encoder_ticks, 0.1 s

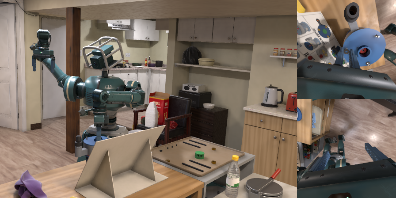R joints -1 135 41 96 -36 112 -145, 297 -292 467, 0 0 -100, 0 -100 0, 110. L joints 97 19 -88 45 -88 97 -44, 623 190 191, 1 -1 -100, -94 -33 0, 17. Torso joints 406. Base. Camera 1947 684 652, -97 -19 -18, -20 98 5
2039,3580,2514,3145,1638,3322,403,110,3151,2260,1049,2564,1046,3154,1550,17,406,0,0,2048

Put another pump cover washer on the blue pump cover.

2039,3580,2514,3145,1638,3322,403,110,3147,2262,1048,2567,1045,3149,1552,11,406,0,0,2048
